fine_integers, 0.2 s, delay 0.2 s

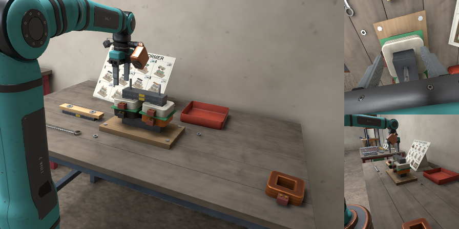R 589 175 208, 0 1 -100, 99 16 0, 68. Camera -224 -523 520, 81 44 -39, 51 -86 8
58945,17475,20808,-20336,-23839,-36,6788

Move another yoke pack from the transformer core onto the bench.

60423,7925,21769,-20390,-23878,54,6788
